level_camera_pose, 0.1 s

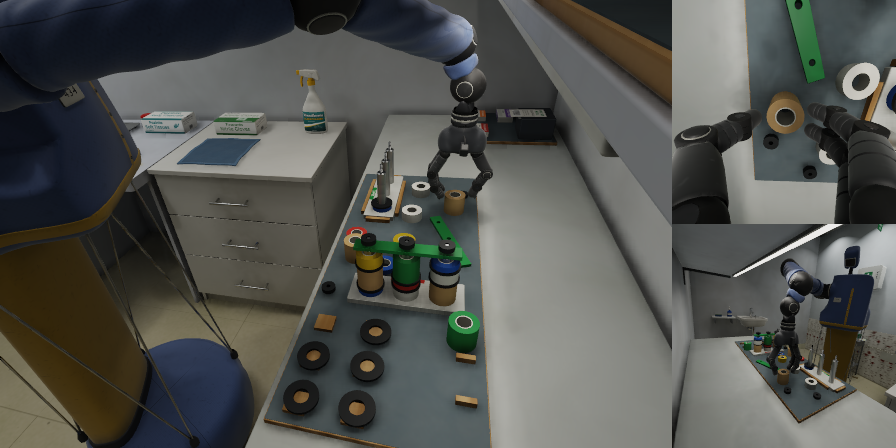R 271 522 892, -1 100 -1, -96 -1 26, 57, tips 0 -41 176, 15 39 178, -15 39 178. Camera 600, -5 56 83, 100 8 0
R568630473499600499404499526057t500500500i500500500m500500500

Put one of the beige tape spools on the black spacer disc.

R568634473499600500404500526058i500501500
